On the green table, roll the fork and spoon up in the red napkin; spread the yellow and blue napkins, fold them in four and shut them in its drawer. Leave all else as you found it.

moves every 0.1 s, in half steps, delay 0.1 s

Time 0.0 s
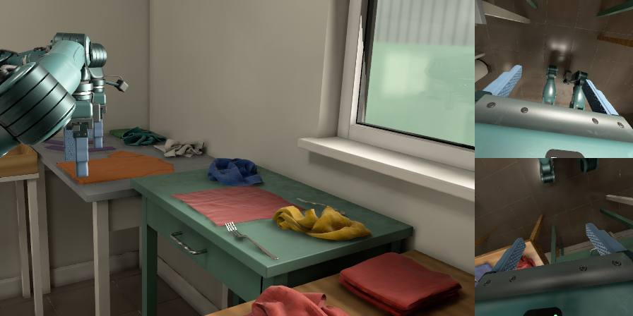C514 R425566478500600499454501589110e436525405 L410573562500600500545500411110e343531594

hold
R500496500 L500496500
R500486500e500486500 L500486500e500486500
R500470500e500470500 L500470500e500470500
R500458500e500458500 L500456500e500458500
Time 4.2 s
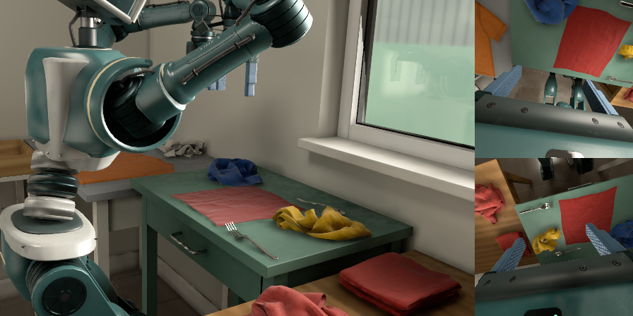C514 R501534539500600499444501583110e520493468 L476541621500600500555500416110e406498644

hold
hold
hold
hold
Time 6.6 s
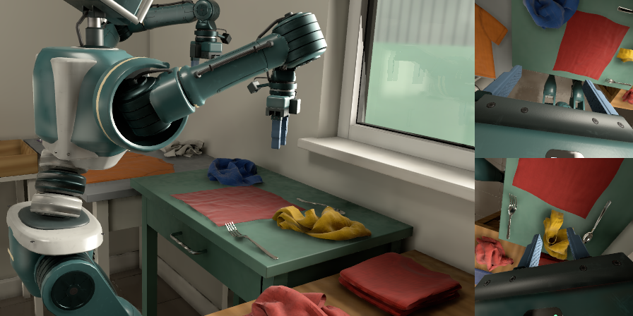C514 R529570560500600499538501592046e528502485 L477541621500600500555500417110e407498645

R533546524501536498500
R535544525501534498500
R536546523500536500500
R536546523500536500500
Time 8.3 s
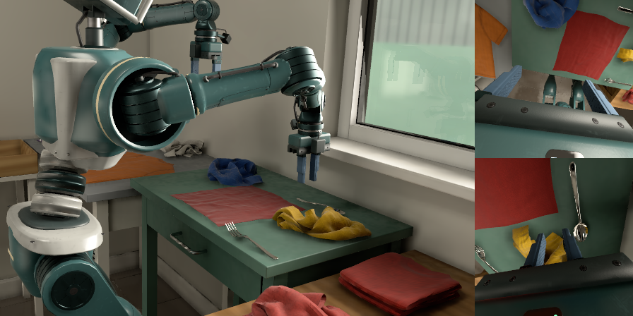C514 R552597576503600501583497556031e531518505 L477541622500600500555500417110e407498645

R552544531506498492500
R543542526506500492500
R533538520507500490500
R523536513506500492500
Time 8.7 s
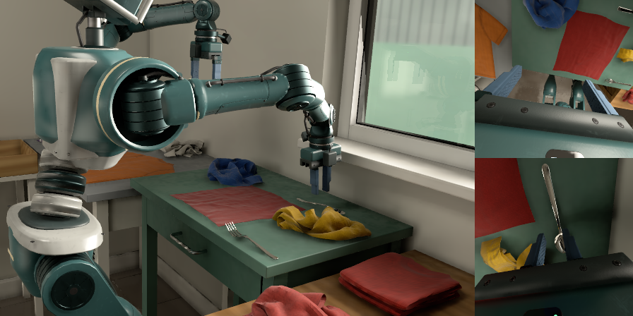C514 R563607582509599506582489556031e530529513 L477541622500600500555500417110e407498645

R512532508503500495500
R505532504
R502528501
R500526500
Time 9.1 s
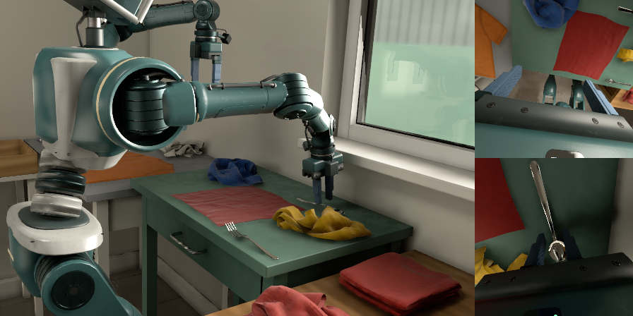C514 R564613583511599507582487556031e529533515 L477541622500600500555500417110e407498645

R500522500
R500522500
hold
R500504500
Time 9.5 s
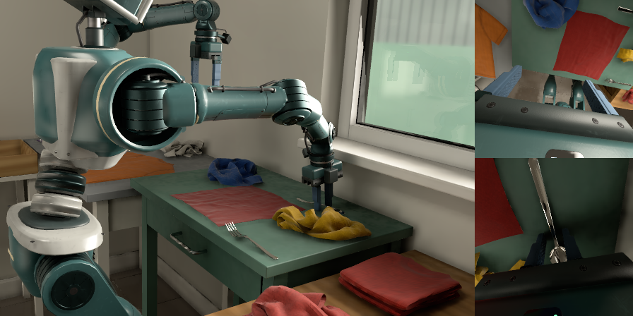C514 R565618583511599507582487556031e529536516 L477541622500600500555500417110e407498645

hold
hold
R500500500500500500494
hold
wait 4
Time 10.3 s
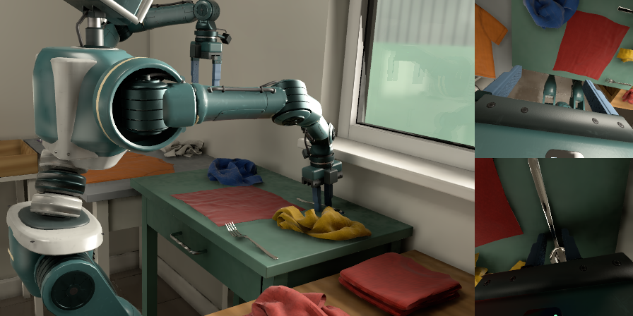C514 R565618583511599507582487556025e529535516 L477541622500600500555500417110e407498645

R500500500500500500494
hold
R500500500500500500494
hold
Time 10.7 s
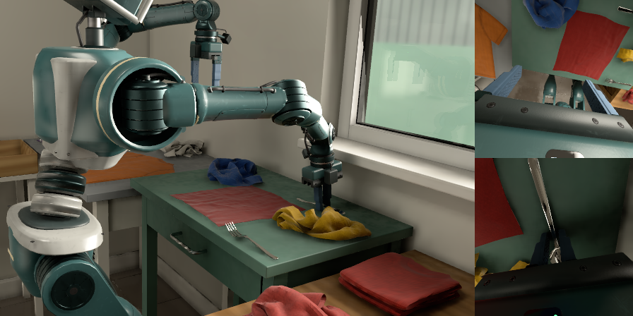C514 R565617583511599507582487556013e529535516 L477541622500600500555500417110e407498645

R500500500500500500496
hold
R500500500500500500497
hold
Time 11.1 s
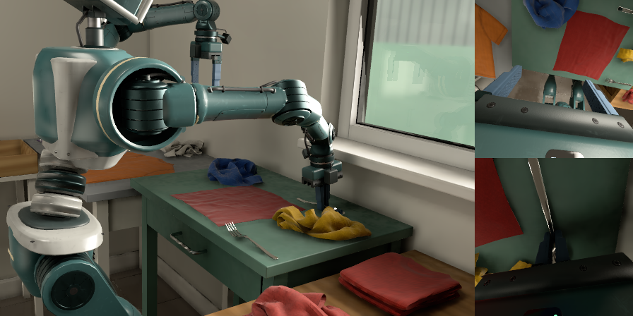C514 R565617583511599507582487556006e529535516 L477541622500600500555500417110e407498645

hold
hold
hold
R500500500500500500504
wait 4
R496474500
R492448498
R487438499
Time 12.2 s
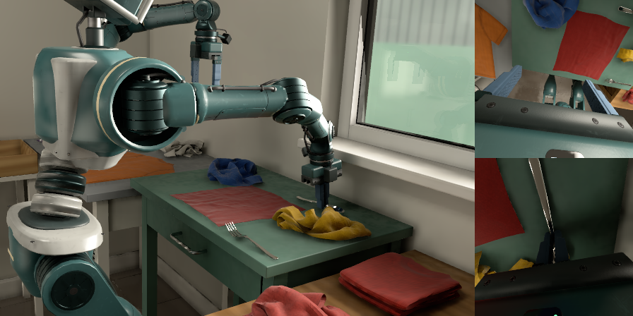C514 R564612583512599507582486556006e529532515 L477541622500600500555500417110e407498645

R479450497
R468462498
R454472499e498458486
R438476500
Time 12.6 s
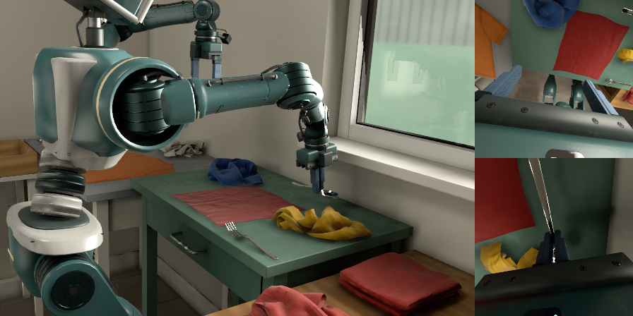C514 R557604583512599507582486556006e530524511 L477541622500600500555500417110e407498645

R424478502502500501500
R411480501
R407484501
R407488501
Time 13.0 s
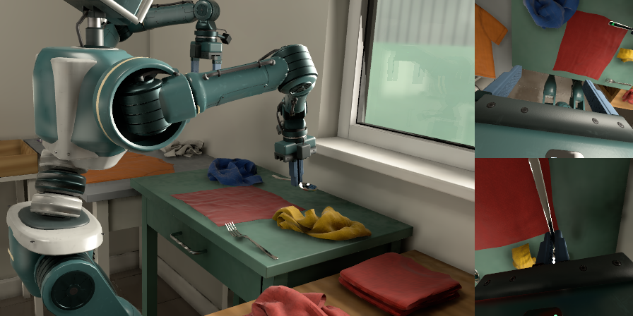C514 R540600583512599508582486555006e528515510 L477541621500600500555500417110e407498645

R410494500
R412500499
R415506498
R415512498e482482525
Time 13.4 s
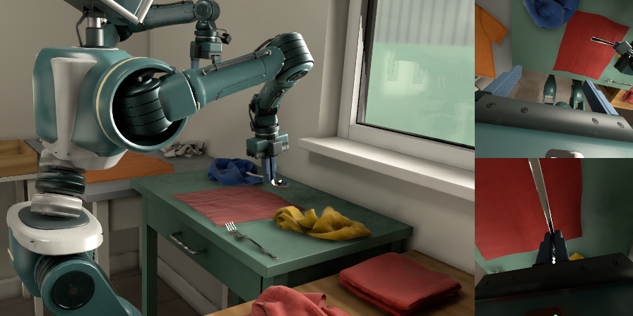C514 R521600582512599508582486555006e526511512 L477541621500600500555500417110e407498645

R413516497e479484530
R416520496e480490533
R425522496e480496533
R440524496e484502530
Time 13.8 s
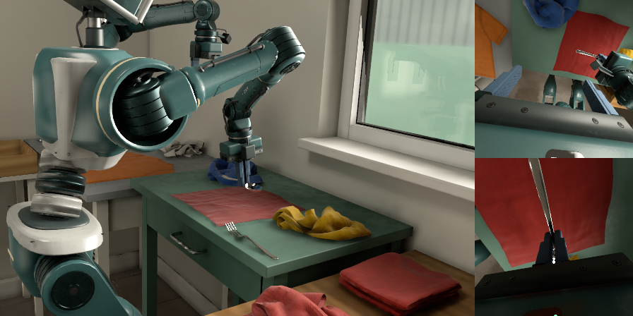C514 R506603582512599508582486555006e523509517 L477540621500600500555500417110e407498645

R457526498e488508525
R471526500e493510519
R483528499e495512515
R489528499e499516513
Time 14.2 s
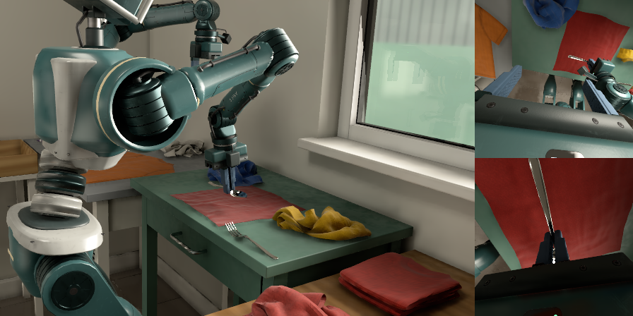C514 R498609581512599508582486555006e520510524 L477541621500600500555500417110e407498645

R492530498e498516514
R494532499e498518514
R496532500e499518511
R500520500e499512506
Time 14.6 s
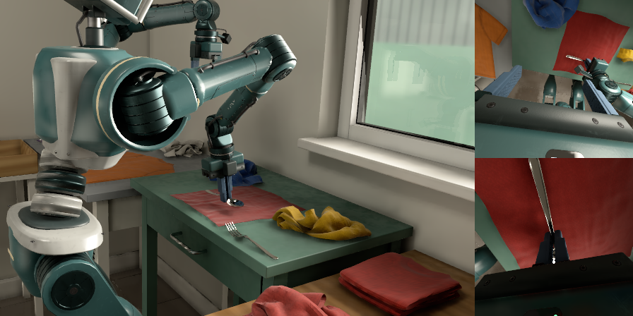C514 R496616581512599508582486555006e519514526 L477541622500600500555500417110e407498645

R500506500e498504504
R500500500
hold
hold
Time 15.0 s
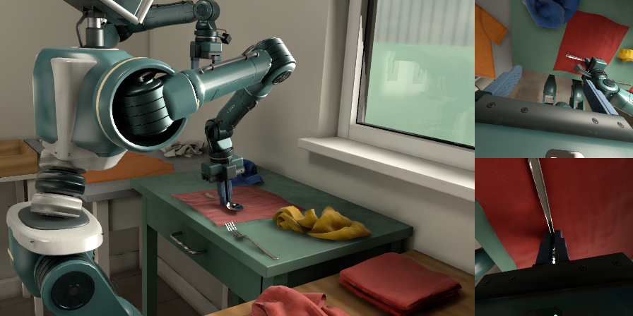C514 R496617581512599508582486555006e519515527 L477541622500600500555500417110e407498645

R500500500499500502525
hold
R500500500500500500500
hold
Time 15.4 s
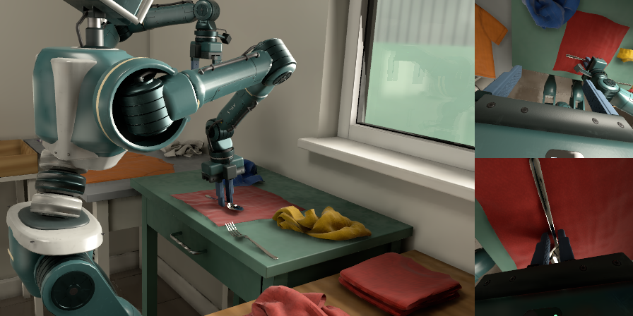C514 R496617581511599507582487555021e519515526 L477541622500600500555500417110e407498645

hold
hold
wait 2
R501478498
R502458496
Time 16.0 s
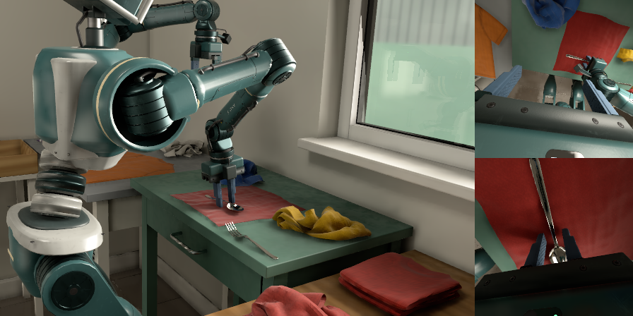C514 R496615581511599507582486556031e519514526 L477541622500600500555500417110e407498645

R503450493
R503458488
R506464477499500502500
R508470459498500504500
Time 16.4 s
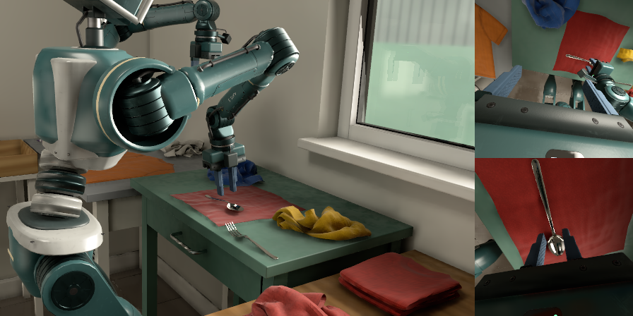C514 R497606578511599507582487556031e521508520 L477541622500600500555500417110e407498645

R512472440498500504500
R516476422496500505500e519472430
R520480408496500505500e518470418
R519482401496500505500e519480405
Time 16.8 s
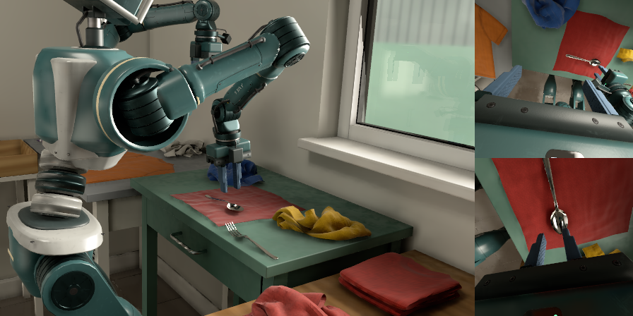C514 R500601563508600506582490556031e525502506 L477541622500600500555500417110e407498645

R519488401e531512389
R522494404497500503500e536544378
R523502407496500505500e530560377
R523512412495500506500e519564379
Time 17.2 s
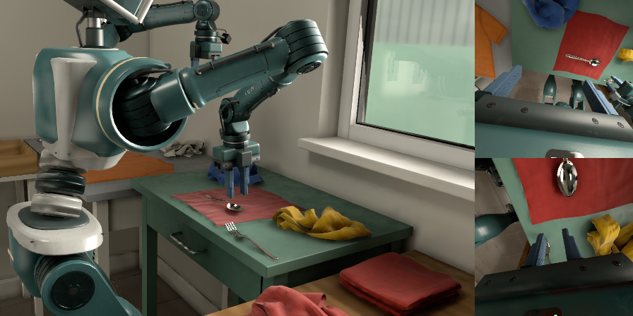C514 R505599543505600504583493556031e531509481 L477541621500600500555500417110e407498645

R522524413495500506500e505566388
R524534414496500505500e496574386
R525542412496500505500e483578389
R525544417496502505500e473570397
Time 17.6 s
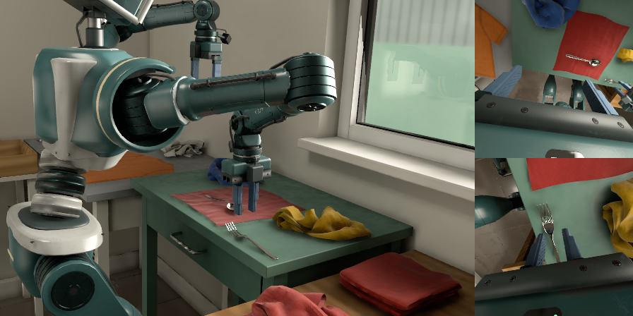C514 R510606525501600501583498556031e530524457 L477540622500600500555500417110e407498645

R515530448e479540442
R505512480e491516482
hold
hold
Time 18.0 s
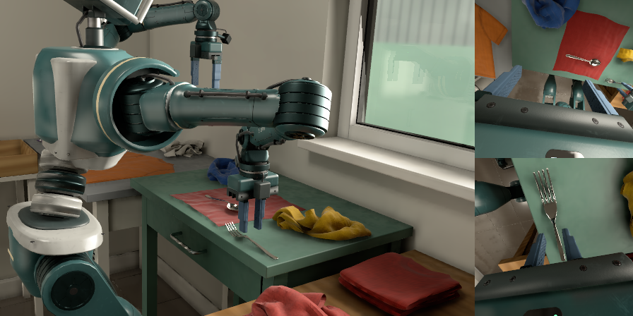C514 R511610518500600500583500556031e527530449 L477541622500600500555500417110e407498645

R504514500
R507530499
R507538499
R505534498
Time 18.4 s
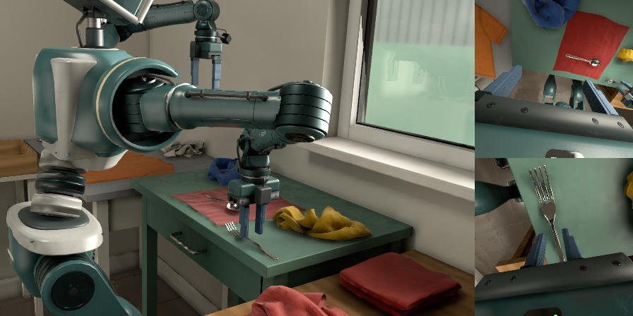C514 R513614518500600500583500556031e528531450 L477541622500600500555500417110e407498645

R503522499
hold
hold
hold
R500500500498500499494
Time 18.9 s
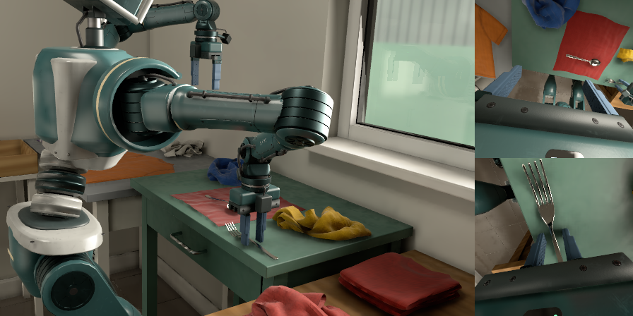C514 R513617518500600500583500556031e528533450 L477541622500600500555500417110e407498645

hold
R500500500500500500494
R500500500500500500494
R500500500500500500494
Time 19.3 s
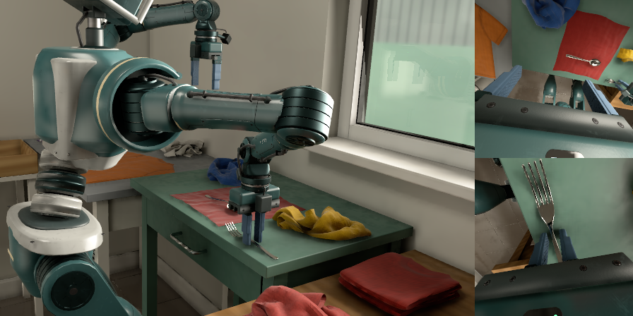C514 R513617518500600500583500556019e528532451 L477541621500600500555500417110e407498645

R500500500500500500494
R500500500500500500495
R500500500500500500496
R500500500500500500497
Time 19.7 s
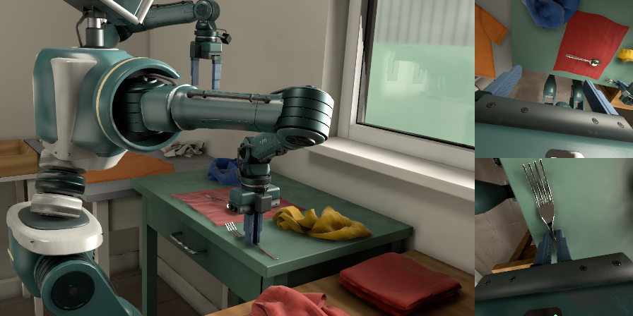C514 R513617518500600500583500556008e529532451 L477541621500600500555500417110e407498645

hold
R500500500500500500497
hold
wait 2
R500478504
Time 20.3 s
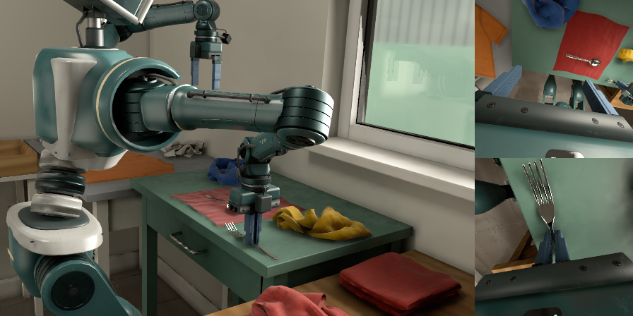C514 R513617518500600500583500556007e528532451 L477541622500600500555500417110e407498645

R500456509
R500450515
R496460522
R495470535
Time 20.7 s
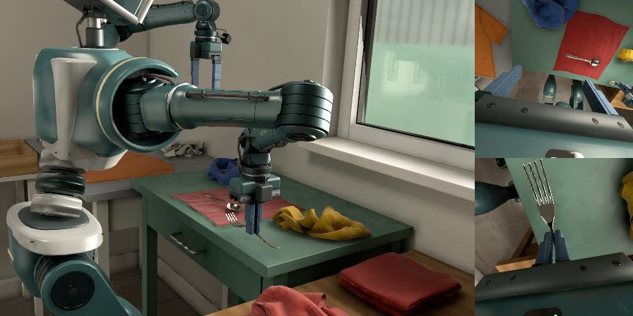C514 R513609520500600500583500556007e529529452 L477541621500600500555500417110e407498645

R491478549
R486482568
R481484584
R476488595502500501500
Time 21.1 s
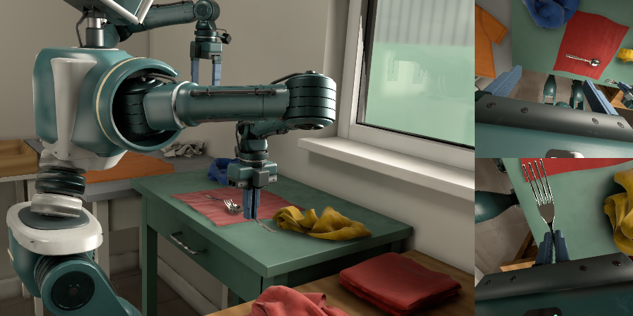C514 R510605532500600499583500556007e533526467 L477541621500600500555501417110e407498645

R474490600
R474492600
R473496597e498492605
R471500597
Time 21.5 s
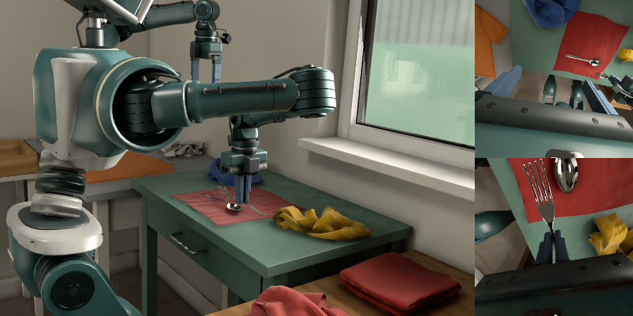C514 R505603552500600499583500556007e535526490 L477541622500600500555501417110e407498645

R471504597
R472510595500502500500
R471514592
R474516576
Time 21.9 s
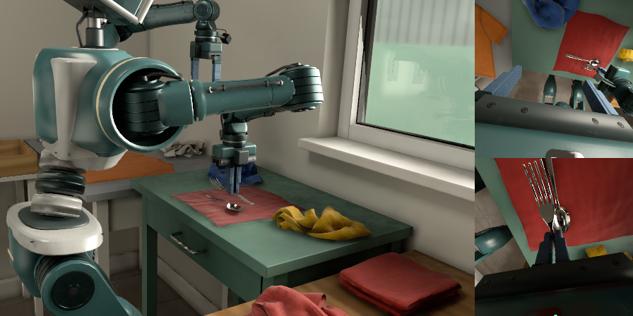C514 R499604572500600499583501555007e531528511 L477541621500600500555501417110e407498645

R481518555502502501500
R489518533
R494518517
R496518509
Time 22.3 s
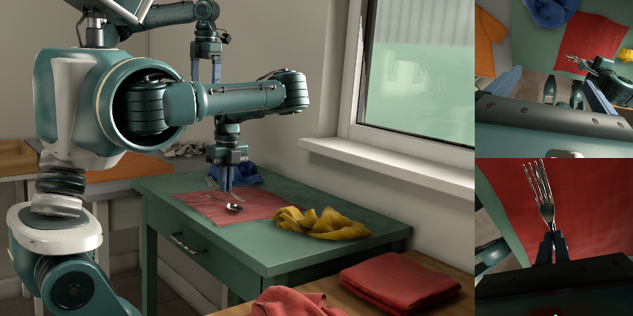C514 R495608582499600499584501554007e527532519 L477541622500600500555500417110e407498645

R497518505
R498522504
R499522502
hold
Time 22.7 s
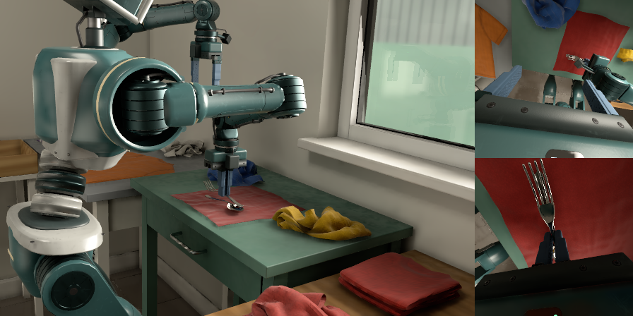C514 R494612584499600500584501554007e527534520 L477541621500600500555500417110e407498645

hold
R500500500
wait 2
R500502500
R500504500
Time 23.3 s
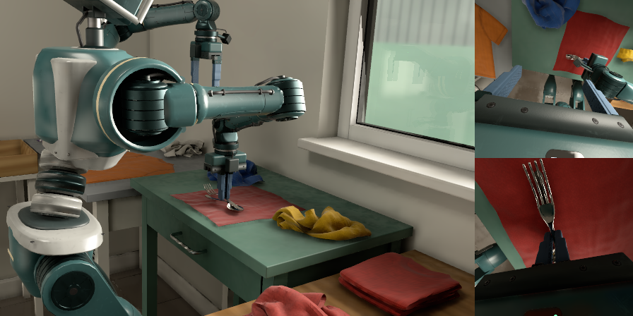C514 R494613584500600500584501554007e527534520 L477541622500600500555500417110e407498645

hold
hold
hold
R500500500500500500516
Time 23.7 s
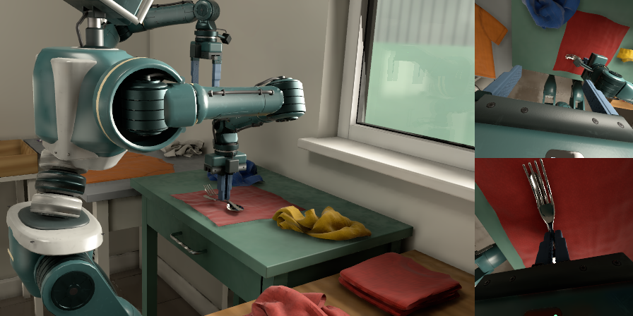C514 R494614584500600500584501554007e527535520 L477541622500600500555500417110e407498645

hold
hold
hold
hold
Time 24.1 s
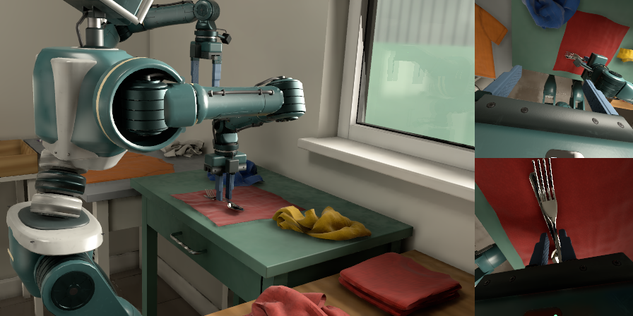C514 R494614584500600500584501554023e527535520 L477541622500600500555500417110e407498645

hold
R499482497 L497522492500514500460
R500464496 L495544487500528500460
R502460496 L494554484500534500460
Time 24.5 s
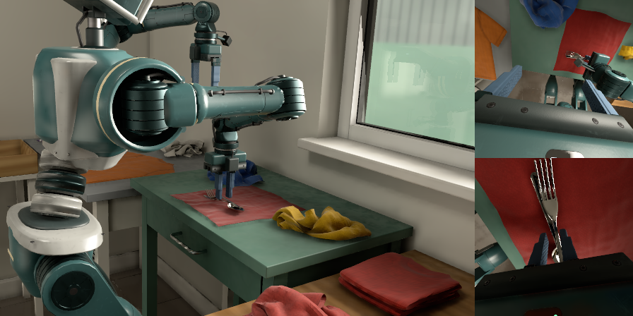C514 R494611583499600500584501554023e527534520 L477544620500600500550501413105e407499646

R503468495500500500516 L494552484500534500460
R501478494 L495548482500534500460
R502486492 L493546481500534500460
R501494489 L495546482498534499465e501516507
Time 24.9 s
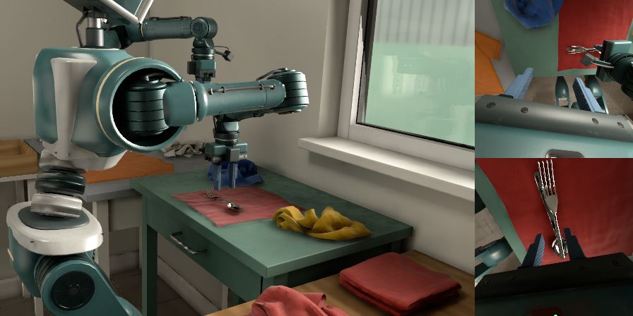C514 R495605582500600500584500554039e528530518 L476554617500600500527501404069e407504648

R500494487 L494544484498534499500e502514505
R500494487500498500500 L494542484500534500500
R500494485 L495540482500534500500
R500496485 L495540482500534500500
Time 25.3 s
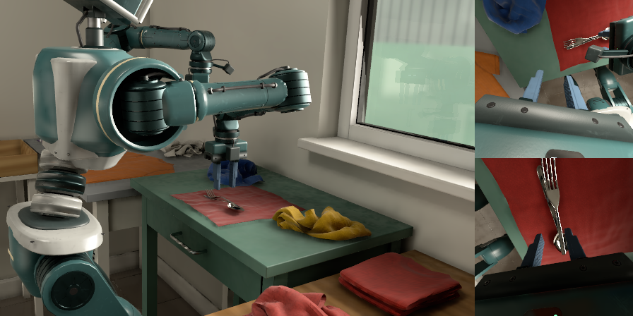C514 R495604579500600500583500555039e529529515 L474564613500600500499500400038e408508650

R501496483 L495540482500534500500
R501496483 L494540484500534500500
R502496481 L495542482500534500500
R501498478 L495542482500534500500
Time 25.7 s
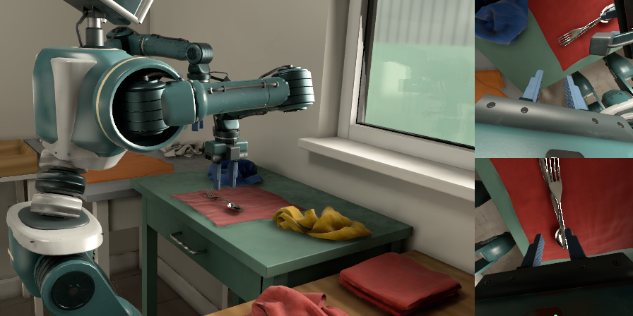C514 R495603575500600500583500555039e530528512 L473573609500600500474500403038e410513651

R499498478e505488485 L495544482500534500500e513512500
R499498478500498500500 L495546482500534500500
R499498478 L494548480500534500500
R500500476 L494550480500534500500
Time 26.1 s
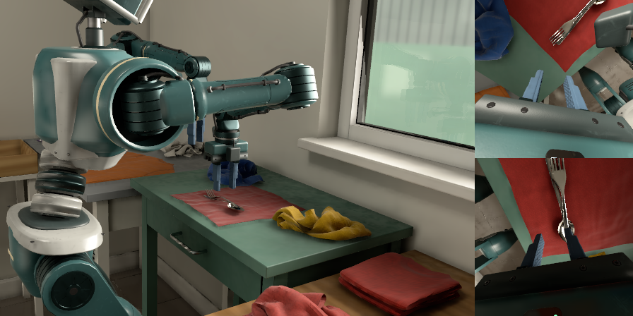C514 R495603571500600500583500556039e531526508 L472582605500600500451500413038e413516651

R499500473 L495552478500532500500
R500506471 L493558477500530500500
R497512468 L493562477500530500500
R497522463 L493568477500530500500
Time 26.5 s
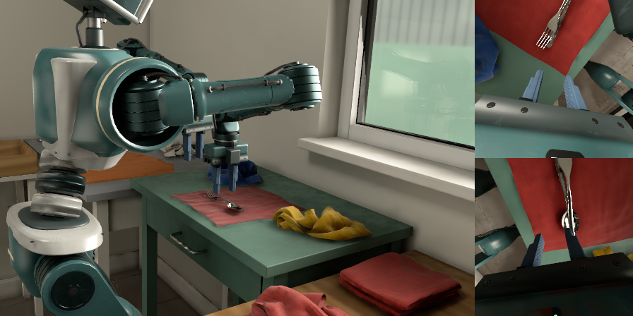C514 R495604565500600500583500556039e533526504 L470594601500600500432500426038e417522651

R497528459 L493572472501528498500e532528493
R496534456 L491576472500528500500
R497534459 L493570472500526500500
R497522472 L497546483500516500500
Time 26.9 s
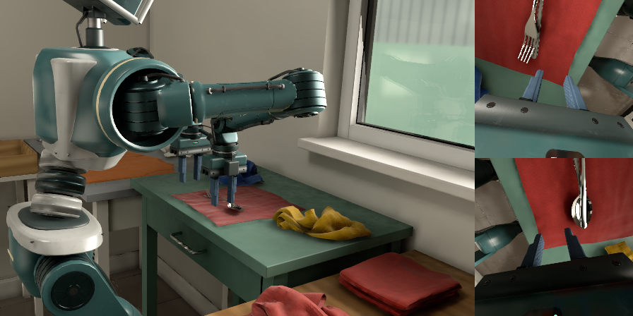C514 R494610556500600500583500556039e534530498 L469610595500600500419500442038e424529650

L498516495
L500500500500502500500
hold
hold
